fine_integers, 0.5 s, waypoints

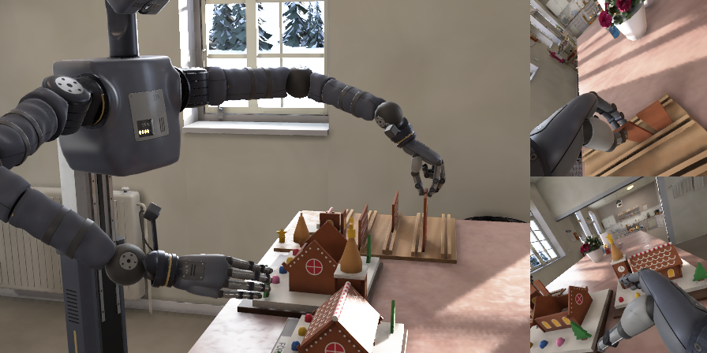R 533 -234 1024, 13 89 -44, 98 -4 20, 96, tips 15 -12 123, 21 106 124, 4 106 125, -13 107 122, -28 104 102. L 662 452 1052, 0 0 -100, -97 -25 0, 6, tips 15 -36 125, 24 -56 126, 6 -58 125, -10 -41 66, -22 -39 59. Base. Camera 1211 -1238 1480, -51 83 -22, 85 52 -2
53306,-23438,102418,-15309,-16595,-11552,9600,1496,-1205,12306,2111,10568,12423,396,10635,12532,-1253,10671,12162,-2814,10437,10222,66233,45221,105176,24856,-19156,4,584,1476,-3620,12468,2381,-5640,12606,583,-5769,12530,-976,-4076,6559,-2153,-3942,5917,0,0,0

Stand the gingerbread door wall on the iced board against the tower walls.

53280,-23478,102424,-15391,-16680,-11591,9600,1492,-1201,12307,2112,10562,12425,393,10631,12533,-1256,10666,12164,-2816,10434,10224,66233,45221,105976,24956,-19017,17,0,1647,-5140,11986,2226,-4626,12335,591,-5102,12288,-976,-4076,6359,-2103,-3942,5717,-1,1,12
